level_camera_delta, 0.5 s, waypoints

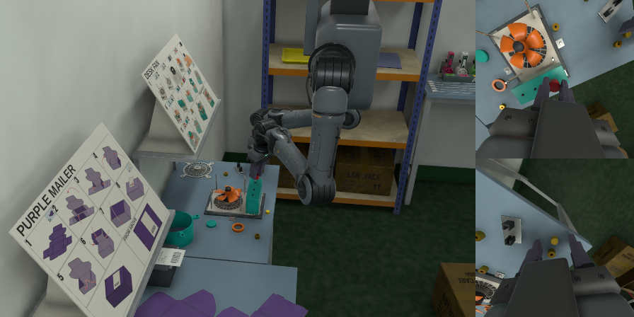R 89 1105 1830, 0 100 0, 80 0 60, 54. L 65 1010 1585, -16 98 14, 70 0 72, 22. Base. Camera 1134, 0 51 86, 100 0 0

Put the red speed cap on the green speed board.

R500500500 L499507500500500500494 B500500500
